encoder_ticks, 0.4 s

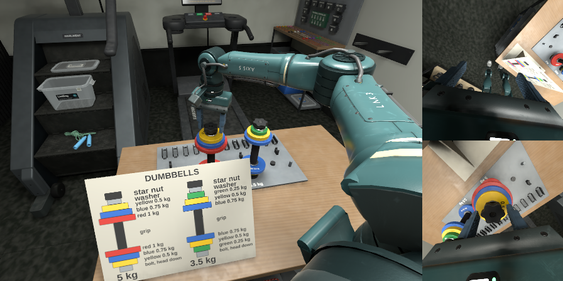R joints 94 53 -99 73 -86 84 -106, 545 -378 270, 1 1 -100, 82 58 2, 60. L joints 125 23 -115 62 123 -97 34, 547 180 496, 0 0 -100, 0 -100 0, 110. Torso joints 498. Base. Head -36 39. Camera 98 -51 657, 63 -46 -63, -59 -81 0
3115,2646,923,2874,1074,3003,847,60,3475,2310,742,2759,3444,941,2440,110,498,0,0,2048,1636,2489

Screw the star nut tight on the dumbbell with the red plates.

3125,2644,899,2874,1085,2991,846,15,3474,2312,741,2764,3444,945,2442,110,500,0,0,2048,1635,2489
